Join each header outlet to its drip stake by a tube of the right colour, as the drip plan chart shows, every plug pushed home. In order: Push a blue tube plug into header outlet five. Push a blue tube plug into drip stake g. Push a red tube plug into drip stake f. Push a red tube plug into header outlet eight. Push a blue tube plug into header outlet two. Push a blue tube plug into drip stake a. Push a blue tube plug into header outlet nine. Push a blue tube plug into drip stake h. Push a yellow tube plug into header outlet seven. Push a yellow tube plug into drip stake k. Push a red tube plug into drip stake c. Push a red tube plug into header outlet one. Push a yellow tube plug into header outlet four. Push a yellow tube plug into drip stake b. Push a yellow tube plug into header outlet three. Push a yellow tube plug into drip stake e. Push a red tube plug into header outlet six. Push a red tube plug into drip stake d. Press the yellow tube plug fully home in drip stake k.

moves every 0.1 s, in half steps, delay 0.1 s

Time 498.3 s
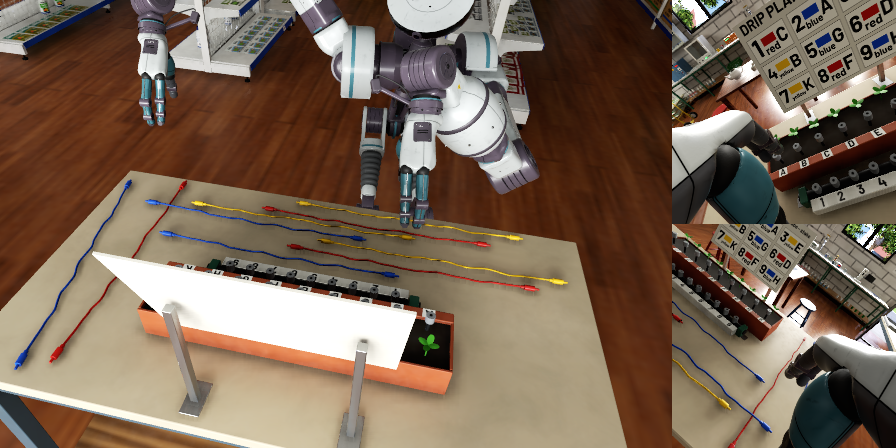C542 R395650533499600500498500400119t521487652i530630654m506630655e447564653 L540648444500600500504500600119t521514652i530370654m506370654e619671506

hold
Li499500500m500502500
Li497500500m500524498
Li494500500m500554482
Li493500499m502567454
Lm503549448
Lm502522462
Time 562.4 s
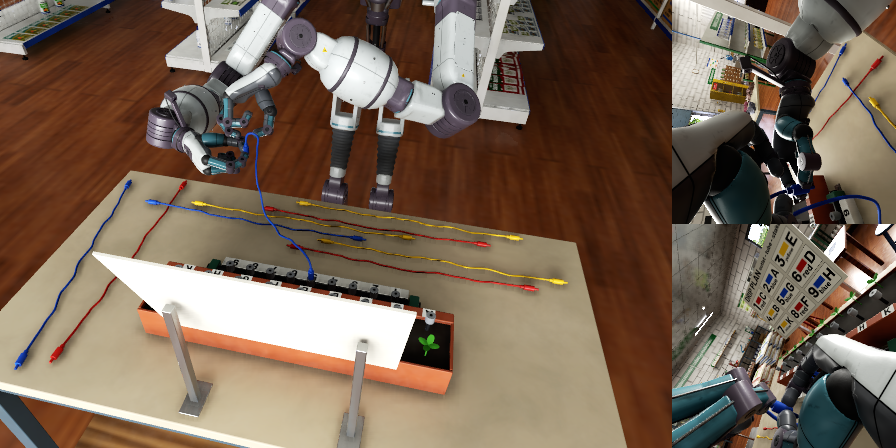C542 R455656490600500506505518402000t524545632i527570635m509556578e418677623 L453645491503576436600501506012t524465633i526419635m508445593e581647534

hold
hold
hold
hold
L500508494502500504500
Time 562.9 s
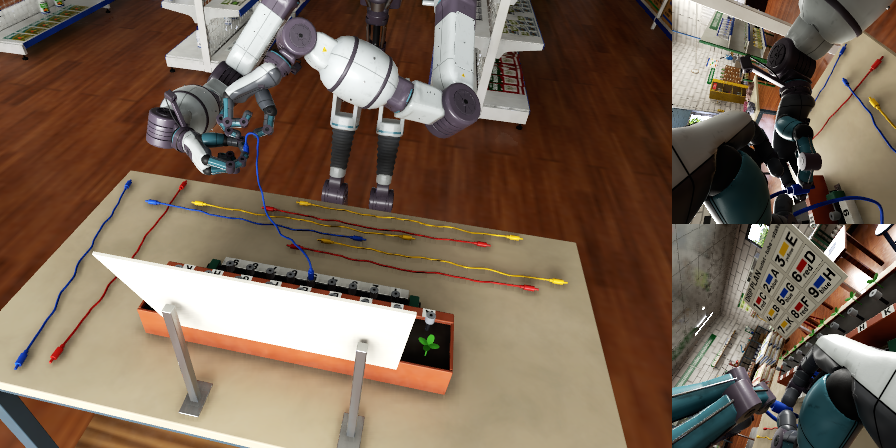C542 R455656490600500506505518402000t524545632i527570635m509556578e418677623 L453645491503577436600501506012t524465633i526419635m508445593e580647534

L498516490503498508500
L497524483506498514500
L497528480508500518500
L497526483508500518500
L497520489506500514500
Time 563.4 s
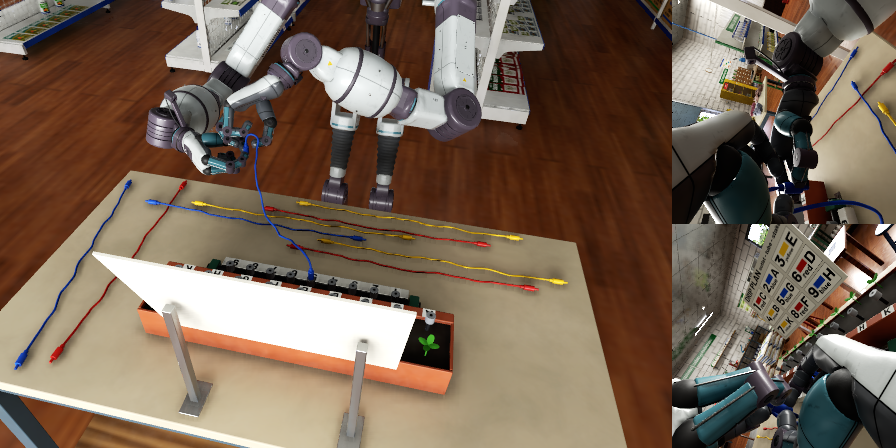C542 R455656490600500505505518402000t524545632i527570635m509556578e418677623 L452650487495580440599512507012t524465633i526419635m508445593e583652537

L498510493
L500508497500500503500m501500500
hold
hold
Lm500501502
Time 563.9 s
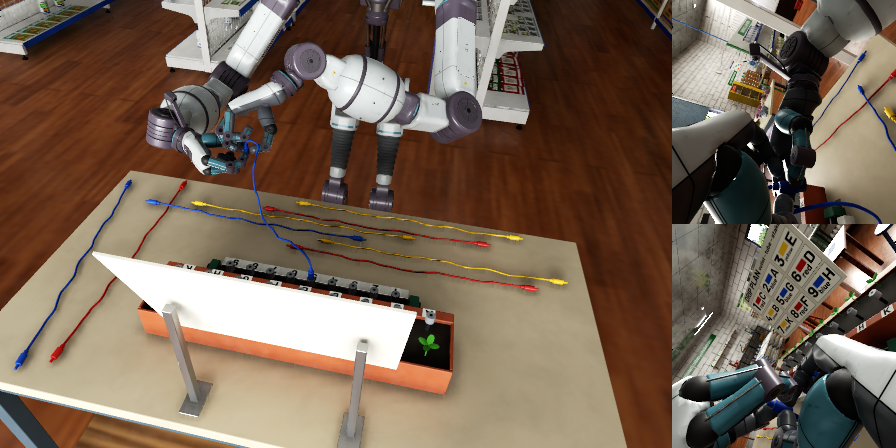C542 R455657490600500506505518402000t524545632i527570635m509556578e418677623 L451652486491580441598517507012t524465633i526419635m509445592e585655539

hold
hold
hold
Lt500498500i500503500m500499501
Lt500496500i500505500
Lt500496500
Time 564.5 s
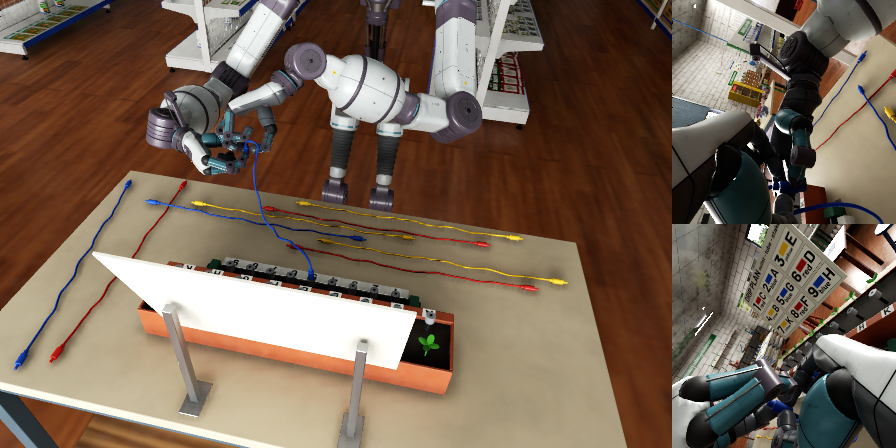C542 R455657490600500506505518402000t524545632i527570635m509556578e418677623 L451652486491580441598517507011t524464633i526419635m509446592e585655539

Lt500497500i501505500
Li501505500
Lt500503500i501505500
Li500505500
Li500505500
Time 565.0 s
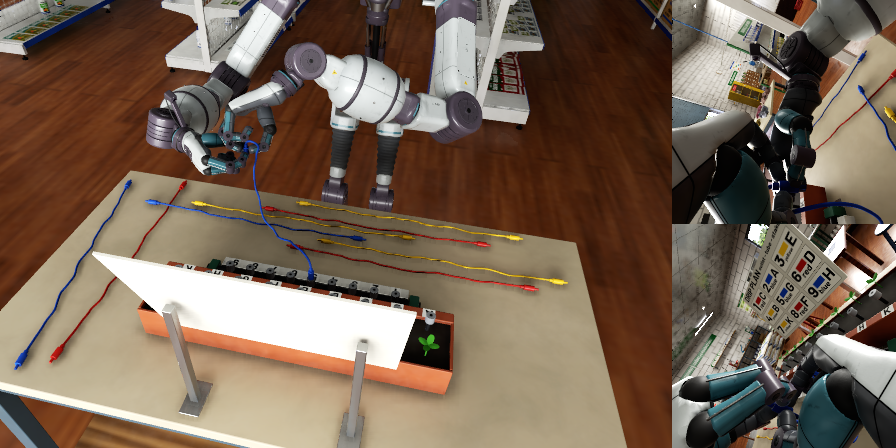C542 R455656490600500506505518402000t524545632i527570635m509556578e418677623 L451652486491580441598517507004t524461633i527427635m509446592e585655539

Li500505500
Lt500498499i500501499m500500501
Lt501493498i501505497m500500498
Lt501487496i502510494m500500496
Lt502484494i503514492
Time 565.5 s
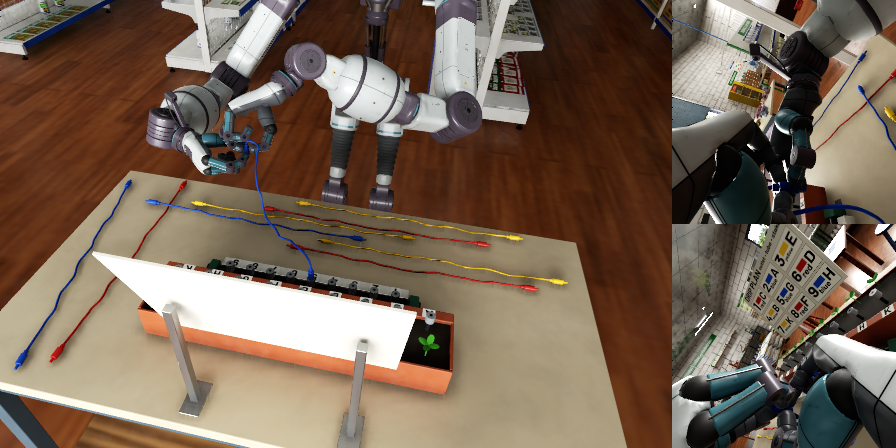C542 R455656490600500506505518402000t524545632i527570635m509556578e418677623 L451652486491580441598517507002t524461632i527432635m509446591e585655539

Lt502485494m500500496
Lt502485494i503514493m500500496
Lm500500496
Lm500500496
Lt502485493i503514492m500500496
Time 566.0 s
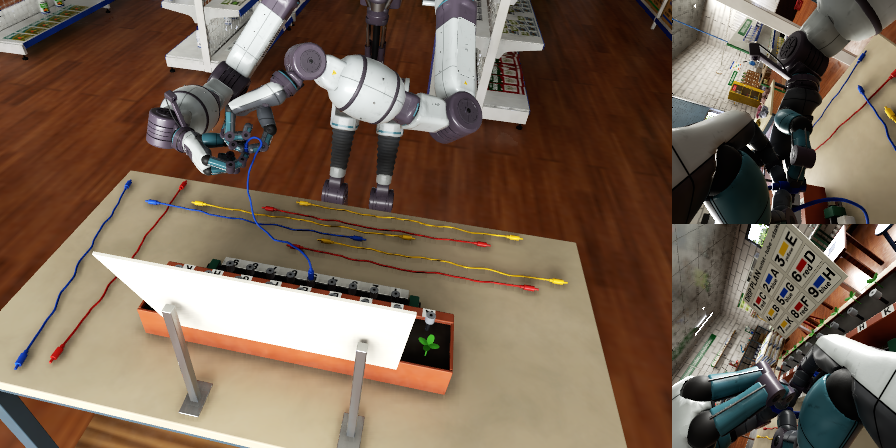C542 R455656490600500506505518402000t524545632i527571635m509556578e418677623 L451652486491580441598517507000t524459633i528433635m509445585e585655539

hold
Lm500500496
hold
hold
hold
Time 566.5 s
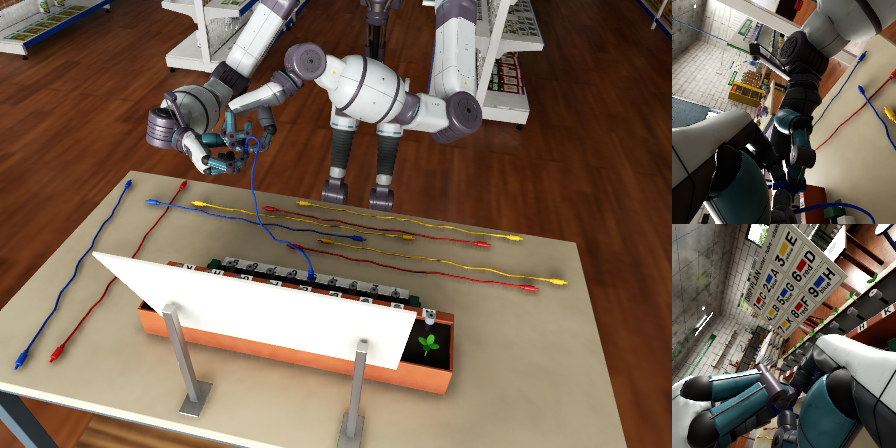C542 R455656490600500506505518402000t524545632i527571635m509556578e418677623 L451652486491580441598517507000t524459632i528433635m509445580e585655539

hold
hold
hold
hold
Lt502486494i503513493
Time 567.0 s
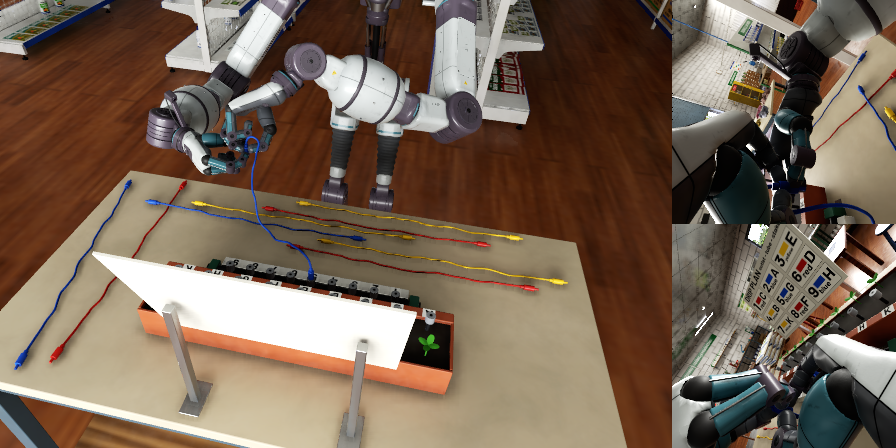C542 R455656490600500506505518402000t524545632i527571635m509556578e418677623 L451652486491580441598517507000t524459632i528433635m509445580e585655539

Lt501492497i501504496m500501504
Lt501501500i499492499m500502509
Lt500506501i498486500m499500510
Lt500507502i498487501m499499509
Lt500506501m499499509
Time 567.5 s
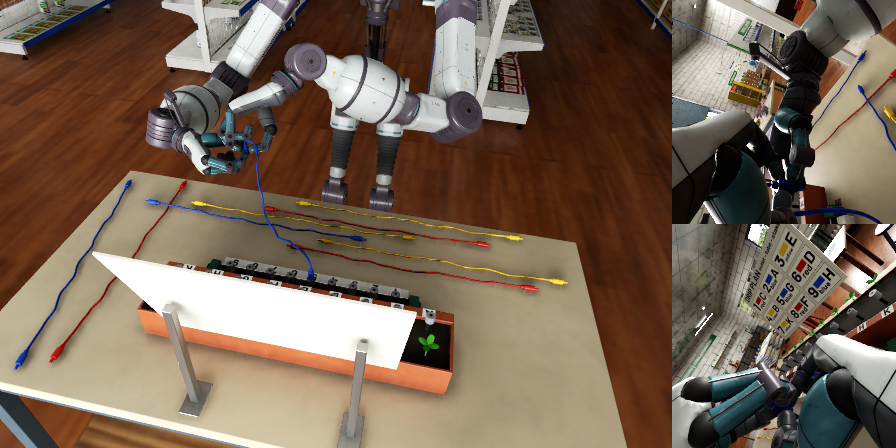C542 R455656490600500505505518402000t524545632i527571635m509556578e418677623 L452652486491580441598517507007t524462633i526423635m509446588e585655539

Lt500502500i500498500m500499507
Lm500499506
Li500501500
hold
L500500500
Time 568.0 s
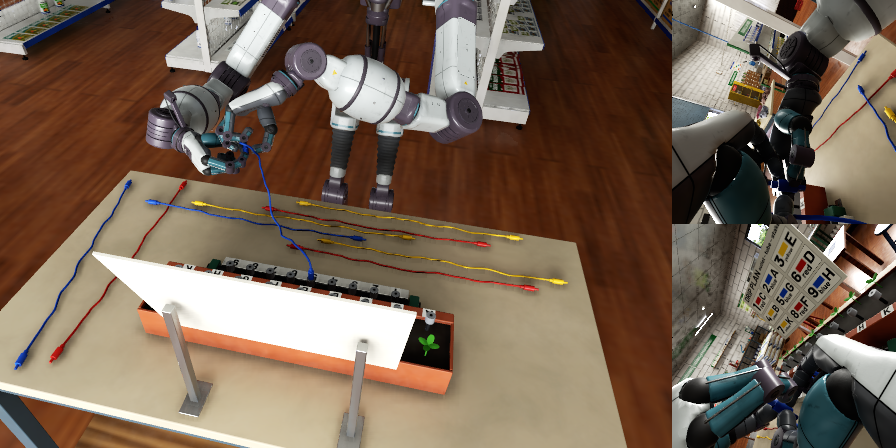C542 R455656490600500505505518402000t525545632i527571635m509556578e418677623 L452652486491580441598517507013t524465633i526418635m508446595e585655539

L500498503498500496500
L500492506497500492500m500499501
L500484511495500487500
Rt502512495i503486493 L502478516494500486500
L500474517493502485500m500499500
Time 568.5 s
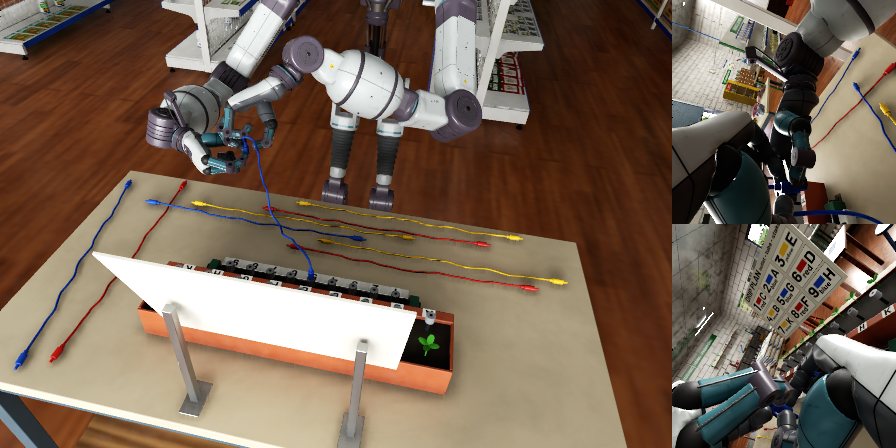C542 R455656490600500506505518402000t524545632i527570635m509556578e418677623 L452650488496579439599511507013t524465633i526418635m508445595e584653537

L502476516493502485500m500500498
L503484511495500487500m500501498
L503490506m500501498
L501494501500500497500
L500498500
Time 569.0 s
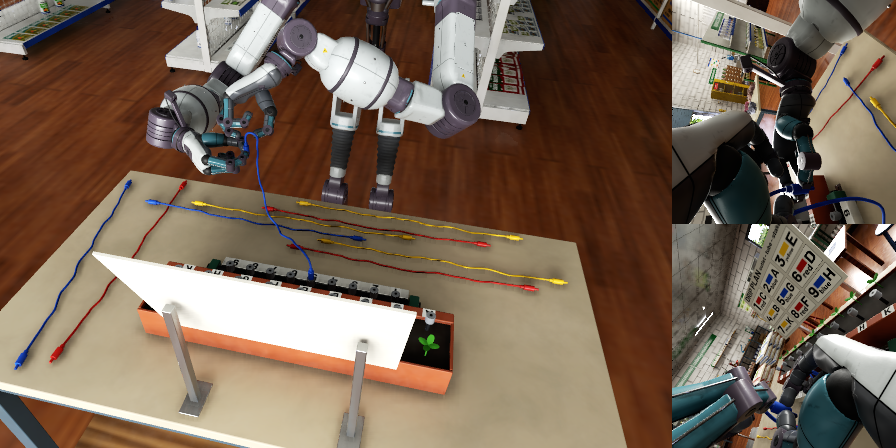C542 R455656490600500506505518402000t525545633i529570636m509556578e418677623 L453645490503576435600502506013t524465633i526419635m508446593e581648534

hold
hold
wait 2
L500506497
L498512493500500503500
L498518490502500507500
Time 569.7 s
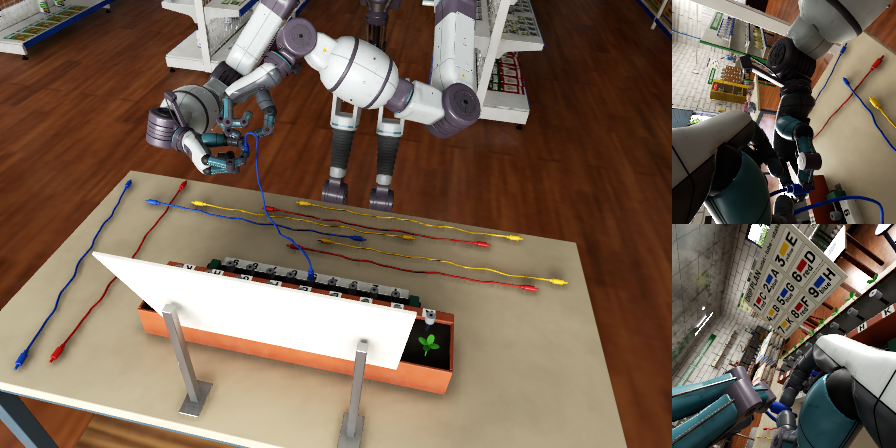C542 R455656490600500506505517402000t525545633i529570636m509556578e418677623 L453645490503576435600501506013t524465633i526419635m508446593e580647534

L497522489502500510500
L498526487500500508500e514516508
L498524487500500508500e514514508
L497520492502500507500
Rt503513494 L497514494500500506500
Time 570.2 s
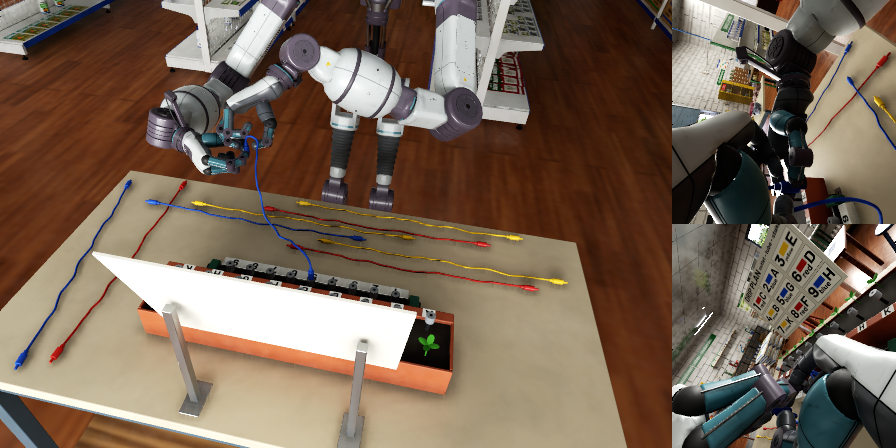C542 R455657490600500506505518402000t525545633i529570636m509556578e418677623 L452651487498577436599508506013t524465633i526419635m508446593e583651536

L498510496
hold
Lm500500502
L500506500
Lt500499500i500502500
Lt500495500i500505500
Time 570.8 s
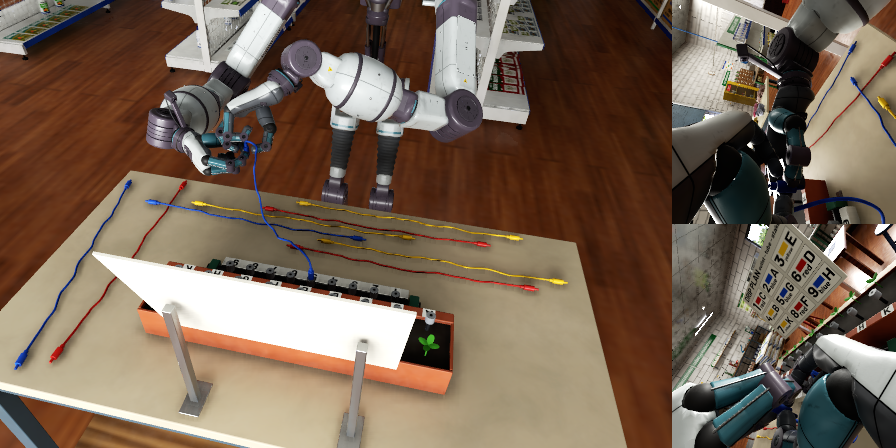C542 R455657490600500506505518402000t525545633i529570636m509556578e418677623 L452653486496577436599511506012t524465633i526419635m508446592e584653537

Lm500500501
Li500505500
Li500505500
Lt500499500i500505500
Lt500504500i501505500
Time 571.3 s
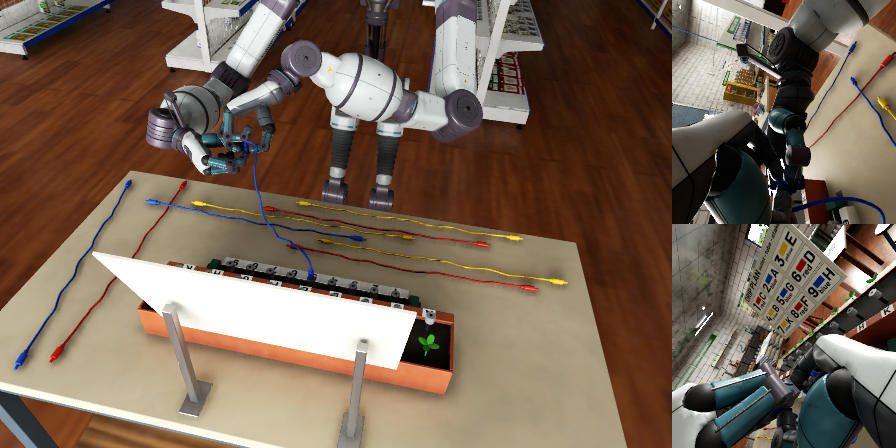C542 R455657490600500506505518402000t525545633i529570636m509556578e418677623 L452653486496577436599511506004t524461633i527426636m508446591e584653537

Li501505500
Lt500498499i500502499
Lt500494499i500503498m500500499
Lt500499500i500501499m500499502
Lt501498499i501503499m500500502
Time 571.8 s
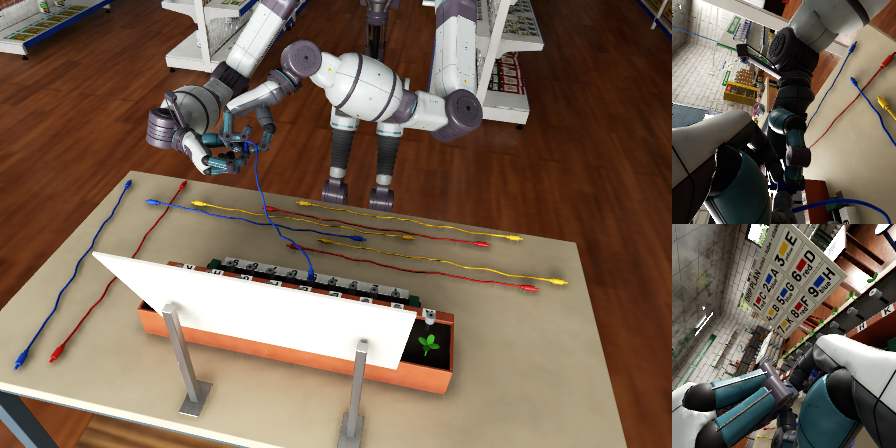C542 R455657490600500506505518402000t524545633i529570636m509556578e418677623 L451652486496577436599511506002t524461633i527429635m508446590e584653537

Lt501492497i501509496m500500499
Rt504513494 Lt501491497i502509496m500500496
Lt501491497i502509496m500500496
Lt501491497i502509496m500500496
Lt501490496i501510495m500500496
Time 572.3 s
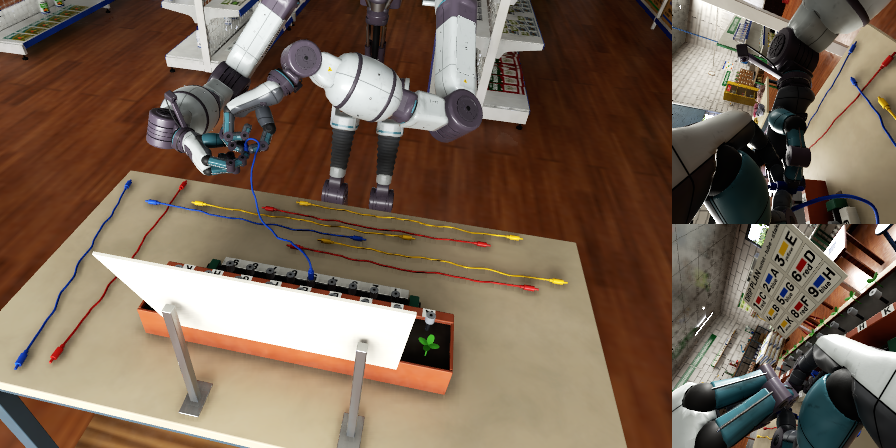C542 R455657490600500506506518402000t525545633i529570636m509556578e418677623 L451652486495577436599511506001t524460633i528431635m508446587e584653537

Lt501489496i501510495
Li502511495m500500497
Lt502488495m500500497
hold
Lt502487494i502512493m500500498
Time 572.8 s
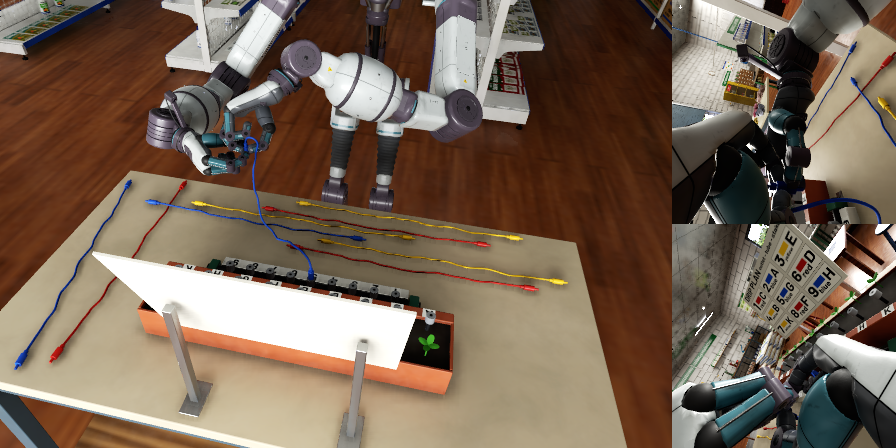C542 R455657490600500506506518402000t525545633i529570636m509556578e418677623 L451652486495577436599511506000t523459633i528432635m508445582e584653537

hold
Lt502486494i502514493m500500499
hold
Lt503485493i502514492m500499498
hold
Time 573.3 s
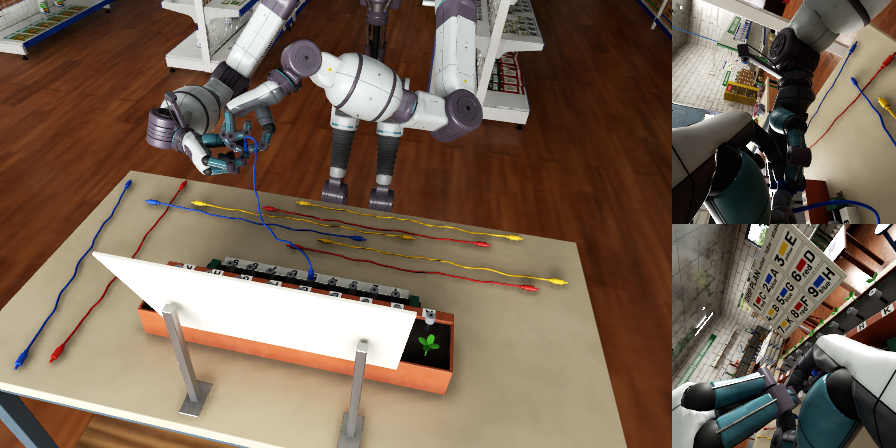C542 R455657490600500505505518402000t525545633i529570636m509556578e418677623 L451652486495577436599511506000t524459633i531432635m508445581e584653537

Rt505513493
Rt504510495i501489493
Rt501503498i500496498
Rt499500500i499500500
Rt499499500i499501500
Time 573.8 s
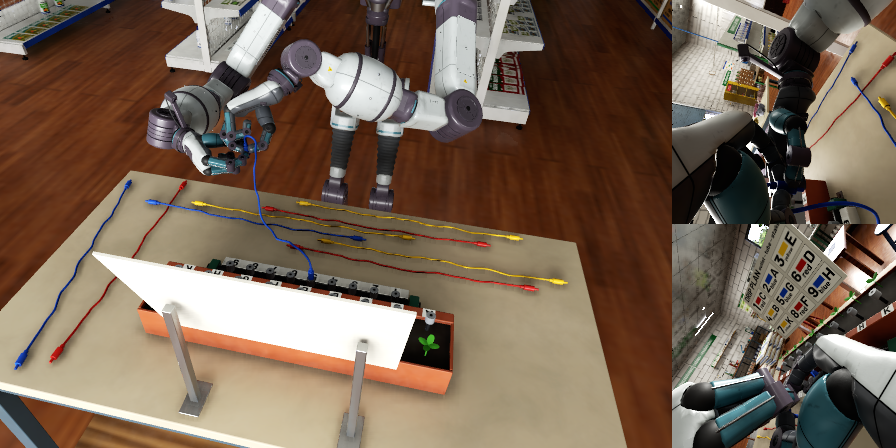C542 R455657490600500505505518402000t525544633i530570636m509556578e418677623 L451652486495577436599511506000t523459633i530432635m508444579e584653537

Ri500501500
Rt501499500i501501500
Rt501497500i501503500
Rt501493499i499509499m500499504
Rt501489501i498512499m500498509
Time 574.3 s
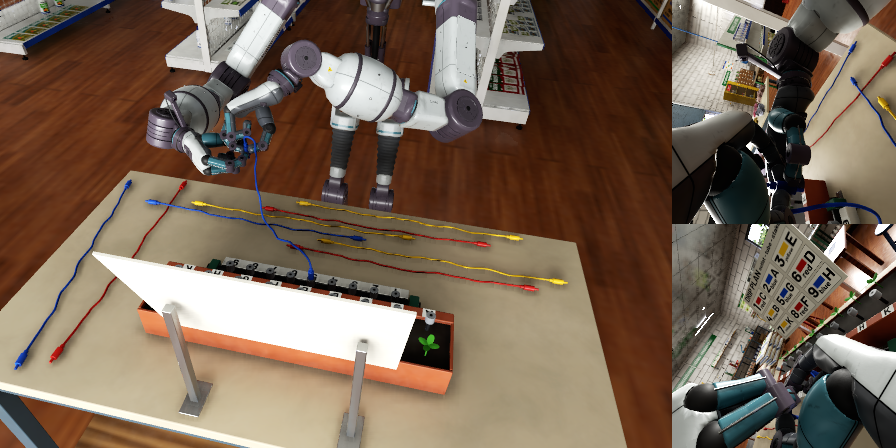C542 R455656490600500505505518402003t525541634i530573636m509556578e418677623 L452653486496577436599511506000t523459632i530433635m508444579e584653537

Rt500490501i497511499m500498509
Rt499496500i497503500m500499509
Rt499502499i498499500m500500506
Rt499504499i499497500
Ri500498500m500501502
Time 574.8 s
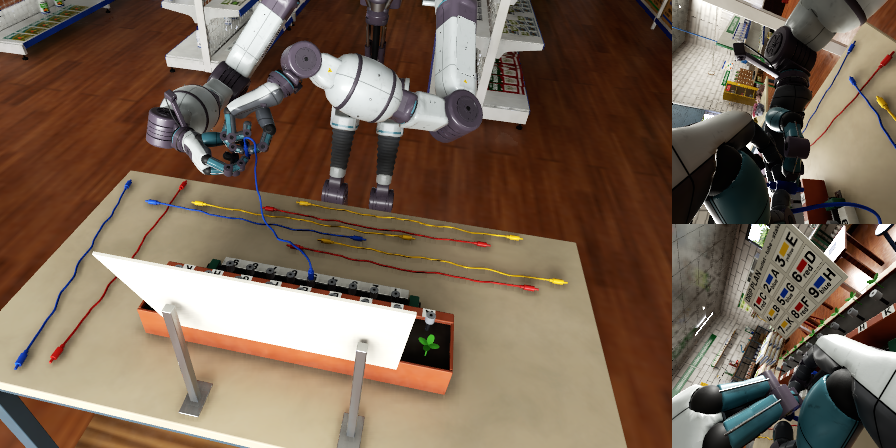C542 R455656490600500506505517402015t524533633i526583635m509554591e418677623 L452653486496577436599510506000t523458632i530433635m508444579e584653538

hold
Rm500500501
L500498500
R494502500 L500494497
R489502500 L500488492500498500500
R480504498 L501488473500494500500
R472504498 L502492452500490500500
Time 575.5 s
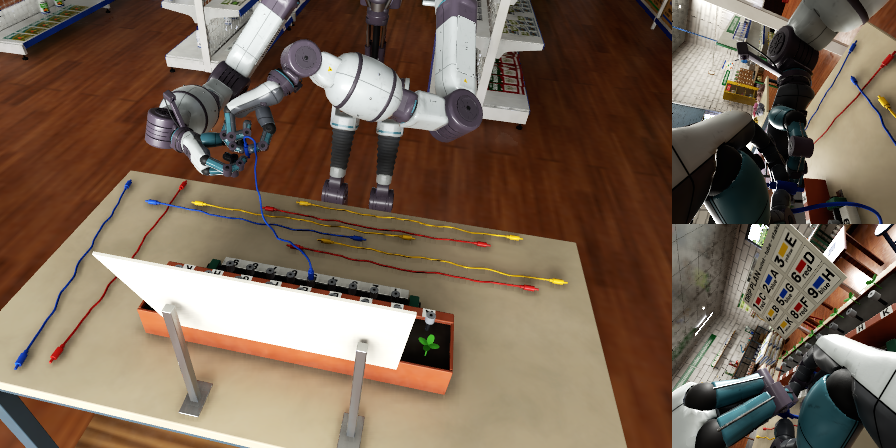C542 R454657490600500505505517402012t524535633i526581635m509554593e418676623 L452652485496577436599510507000t523458632i530433635m508444579e584652537

R466508495 L501502426500486500500
R463510492499500501500 L503512407499482501500
R459512485497500506500 L503516395499478501500
R456514480495500509500 L504516391499478501500
R453518474493500513500 L504516391496478502500
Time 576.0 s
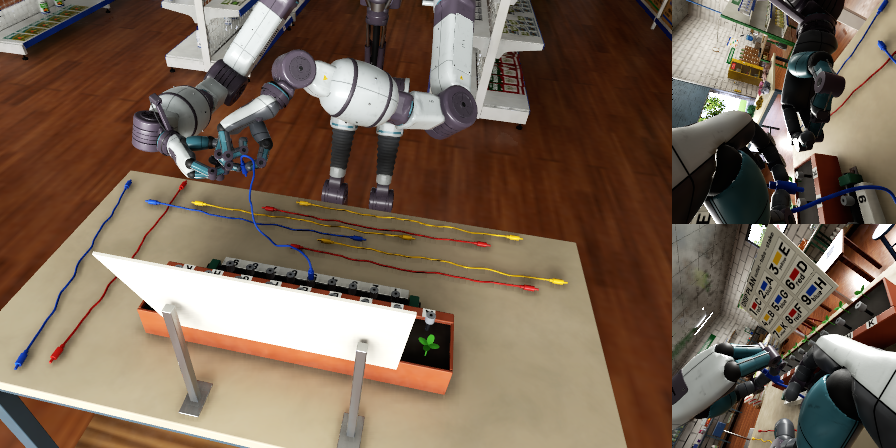C542 R445659488600502505505517402012t524535633i526581635m509554593e416674620 L453653465505577437597511521000t523458632i530433635m508444579e578649535

R451522473492500514500 L506520392496478502500
R450522472492500514500 L503518392496478502500e457470490
R451522470492500514500 L504516391496478502500
R451522470492502514500 L504518394496478502500
R451522470493502516500 L503524398497480500500
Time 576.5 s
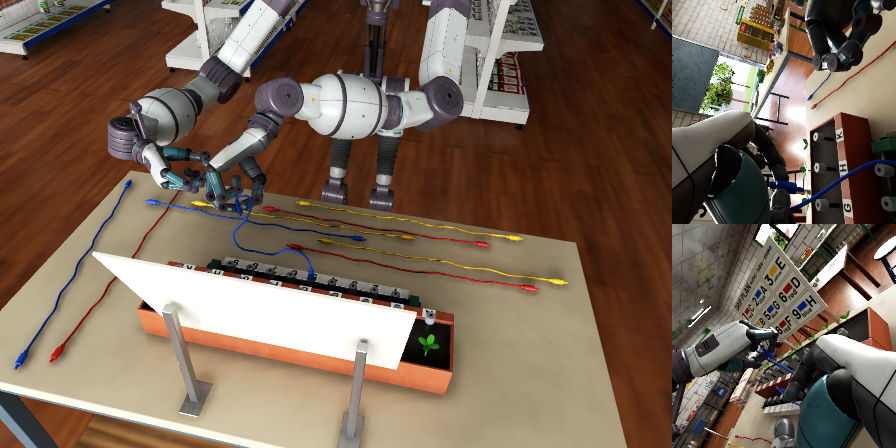C542 R431665480599514505504510401012t524535633i526581635m509554593e413667610 L455658436518576438591512540000t523458632i530433635m508444579e567641532

R451522470493502516500 L501532415497484500500
R450518472490500516500 L500540436496490502500e462468494
R454522473492500514500 L500554459e484470490
R458516474493502513500 L501554473497498500500e494472489
R471512481495502511500 L500542486e497482492
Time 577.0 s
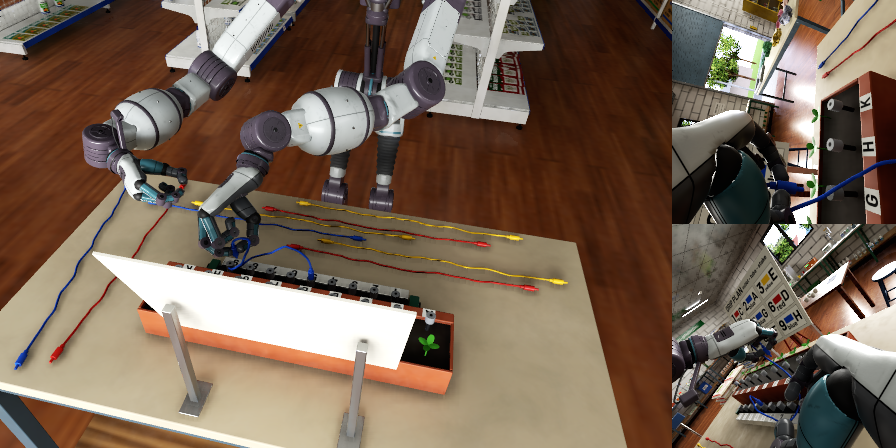C542 R418671473596526503503503400012t524535633i526581635m509554593e411658599 L455668416525576440585512551000t523458632i530433635m508444579e554632531

R480510489497500509500 L498532493e498492496
R489502495 Le501496499
hold
R501502501 L501500501
hold
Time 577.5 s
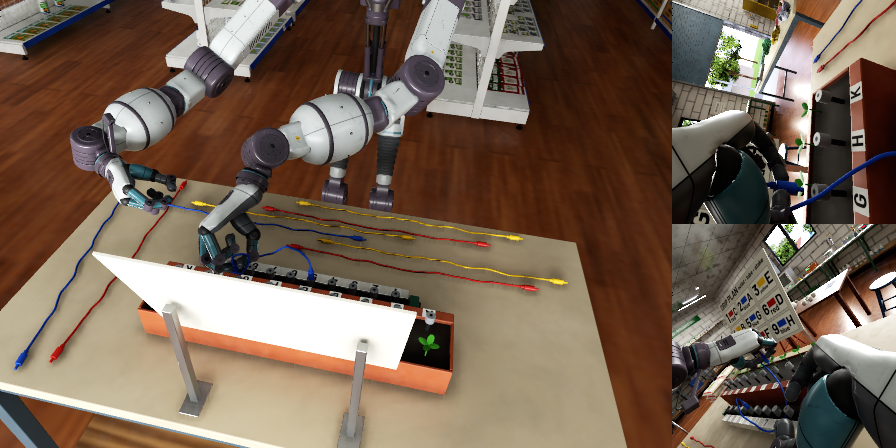C542 R413673469595532502503500400012t524535633i526581635m509554593e411654594 L455674413526575440585513552000t523458632i530433635m508444579e553628529

hold
L500506500496500504500
L501512499492500509500
L504516501490500510500
L503510500490500510500
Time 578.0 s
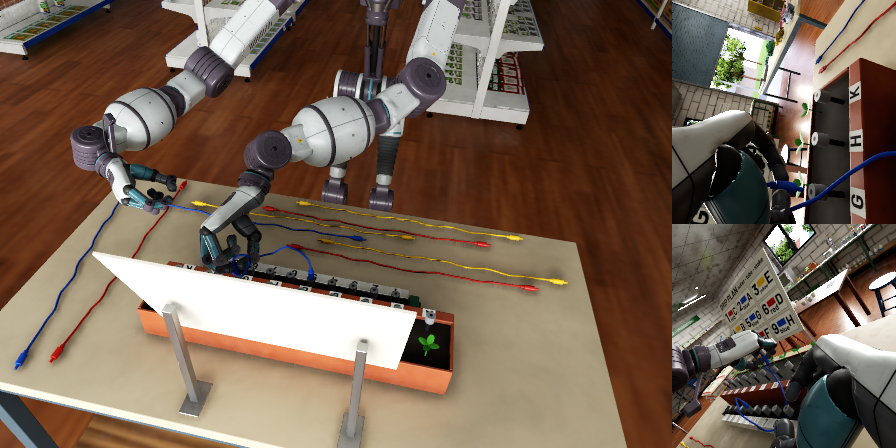C542 R413674470595532502502500400012t524535633i526581635m509554593e411654594 L455676414523575438584517551000t523458632i530433635m508444579e555631530

L503508500
L503510500496500502500
L499508501
L499510501
L500508500
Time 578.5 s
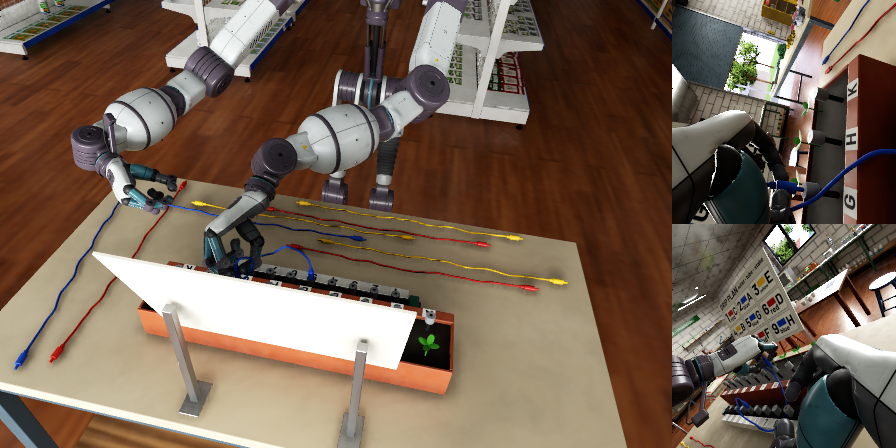C542 R413674470595532502502500400012t524535633i526581635m509554593e411654594 L456678413520572434583523551000t523458632i530433635m508444579e558635531

L500508500
hold
hold
hold
L501508499
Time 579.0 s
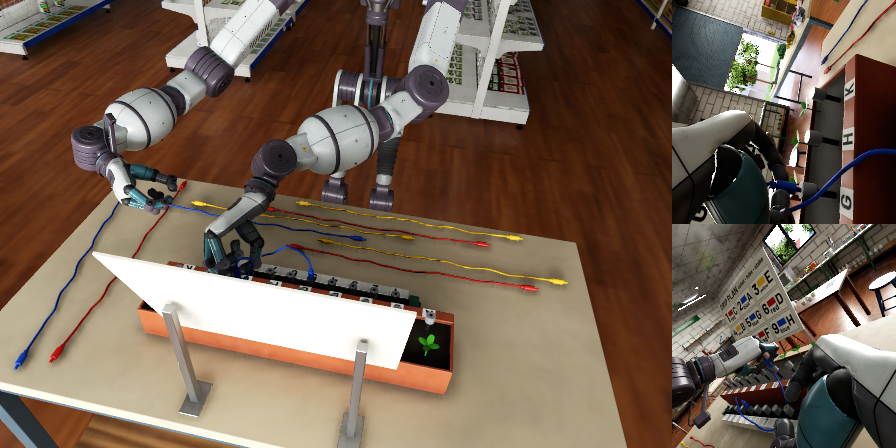C542 R413674470595532502502500400012t524535633i526581635m509554593e411654594 L455679414520572434583523550000t522458632i530433635m508444579e557635531

L501512499497500503500
L501514499
L503516497
L503520497
L501522499500500500500
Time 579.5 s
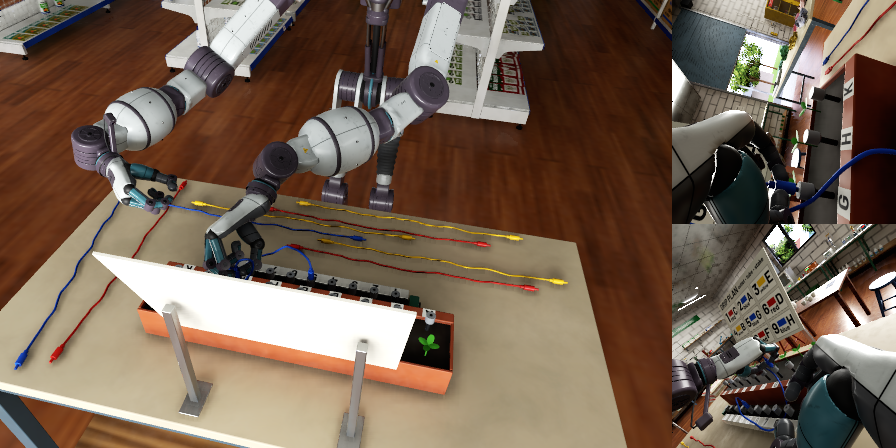C542 R413673470595532502502500400012t524535633i526581635m509554593e411654594 L455680413519572433583525550000t522458632i530433634m508444579e558636532

L503524497
L501522496
hold
L501516499
L501510499
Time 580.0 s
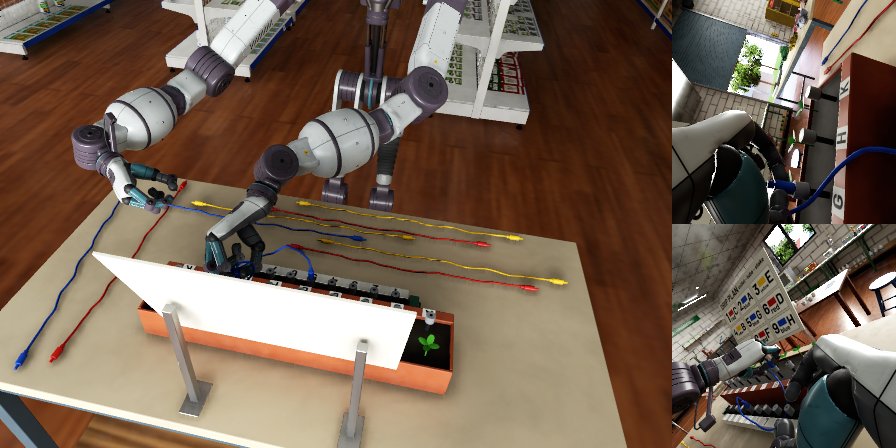C542 R414673470595532502502500400012t524535633i526581635m509554593e411654594 L455681413518572433583526550000t521458631i530433634m508444579e557637532

L501504499
L501502499
L501498499
hold
L500498500
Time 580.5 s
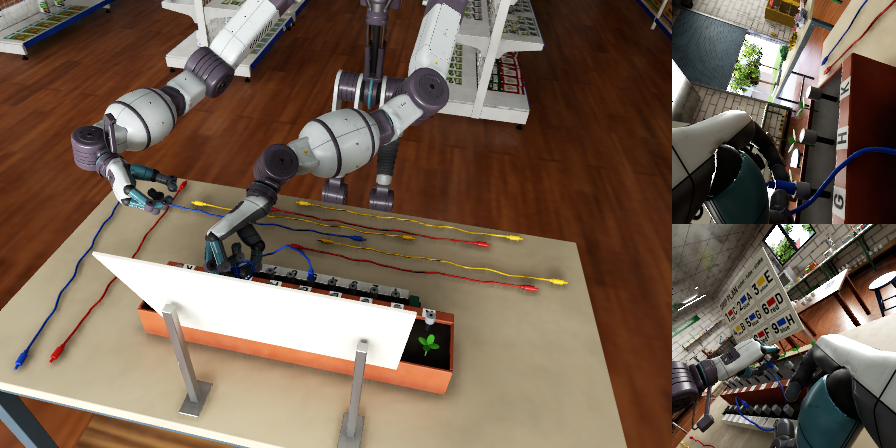C542 R413674470595532502502500400012t524535633i526581635m509554593e411654595 L455681414518572433583525550000t522458632i530433634m508444579e558637532

hold
hold
Ri500499500 Lt504485494i501514492
L500500500t503488495i500511494m500501501
Rt501504498i501495498m500500498 Lt503497498i500499498m500501506
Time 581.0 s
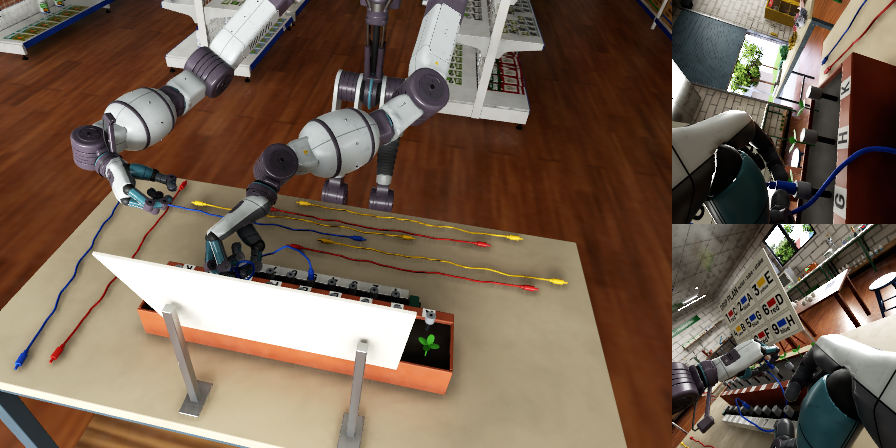C542 R413673469595532502502500400012t524535633i526581635m509554593e410654595 L456681413519572433583525550000t522458632i528433635m508444579e558637532

Rt500501500i500499500m499500500 Lt502505501i498489500m500502512
Rt500503499i500497499m500500499 Lt502506501i498486501m500501511
Rt500498501i500501501m500500501 Lt501507502i497487501m500499510
Rt500499500i500499500 Lt500504501i499494501m500499506
Rt500500501i500501501 Lt500501500i500499500m500499506
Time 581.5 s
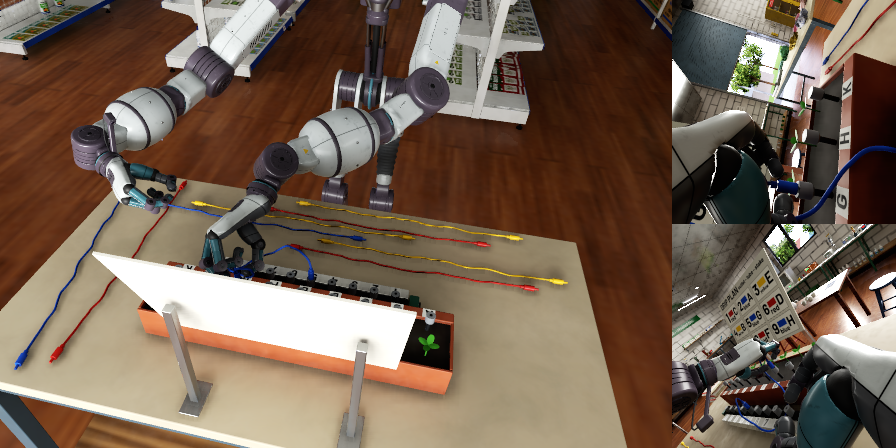C542 R413673470595532502502500400009t524537633i526578635m509554592e411654594 L456680414519572433583525550012t524465634i526418635m509446592e558637532

Lm500499505
hold
Li500501500
L500502500m499498501
L497498503
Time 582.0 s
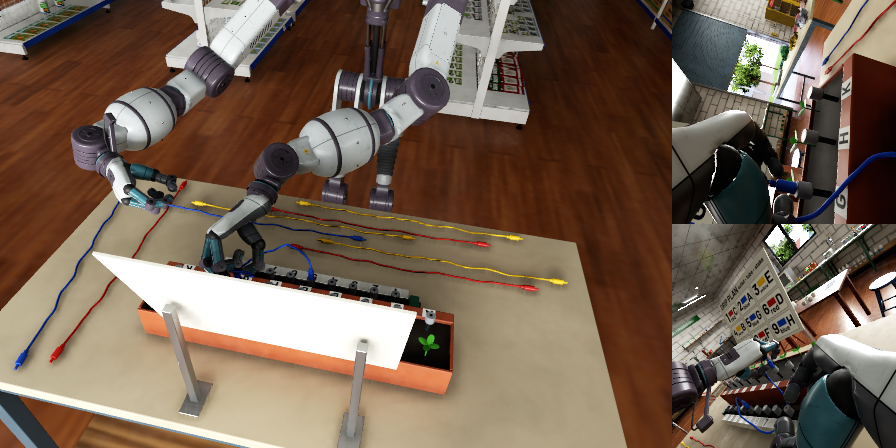C542 R413673470595532502502500400009t524537633i526579635m509554593e411654594 L456680414518572433583525550012t524465633i526418635m509446595e558637532

L496490510
L493480516m500499500
R506498500500502503500 L492466526m500500499
R514490500502502510500 L494452536m500501498e525494491
R530482504503504517500 L501446551501502499500
